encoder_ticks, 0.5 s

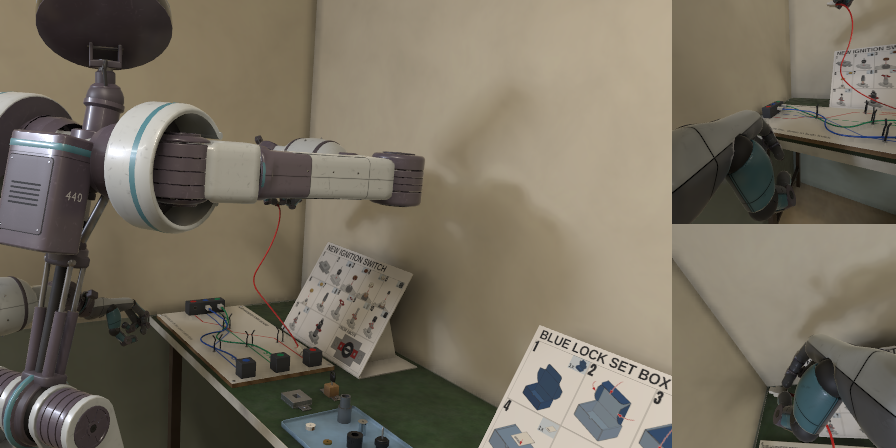R joints 101 39 -90 114 36 -71 143, 768 -2 1184, 43 61 -66, 75 -65 -11, 1, tips 25 42 134, 27 71 136, 9 56 78. L joints -15 33 1 123 41 -31 22, 467 248 810, 27 -50 -82, -96 -10 -26, 10, tips 24 -37 134, 26 -79 136, 9 -54 93. Torso joints 540. Base. Camera -975 -980 1481, 90 41 -17, 42 -91 6
3195,2495,1025,3339,2462,1235,3680,1,25,42,134,27,71,136,9,56,78,1875,2422,2062,3443,2516,1696,2299,10,24,-37,134,26,-79,136,9,-54,93,540,0,0,2048

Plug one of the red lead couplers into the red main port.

3195,2495,1025,3339,2462,1235,3680,0,26,51,130,29,63,131,9,56,78,1875,2422,2062,3443,2516,1696,2299,10,23,-37,133,26,-79,135,9,-54,93,540,0,0,2048
